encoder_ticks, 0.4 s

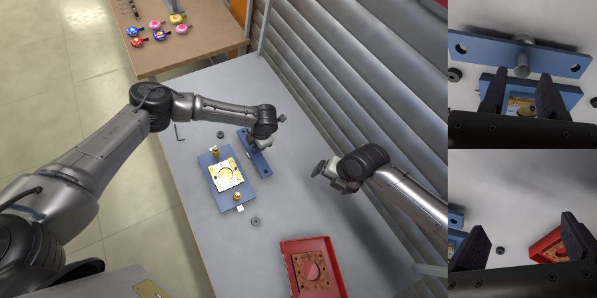R joints 76 34 -100 90 78 -73 59, 541 -166 170, 0 0 -100, 0 -100 0, 94. L joints 65 23 -92 78 70 -74 25, 554 105 109, 0 0 -100, -54 -84 0, 40. Torso joints 453. Base. Head 33 66. Camera 210 32 799, 34 22 -91, 54 -84 0
2912,2431,912,3075,2933,1221,2723,94,2792,2310,1000,2931,2843,1204,2338,40,453,0,0,2048,2423,2798

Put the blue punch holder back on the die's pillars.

2912,2431,912,3074,2933,1221,2723,94,2776,2299,997,2902,2835,1221,2324,40,453,0,0,2048,2422,2798
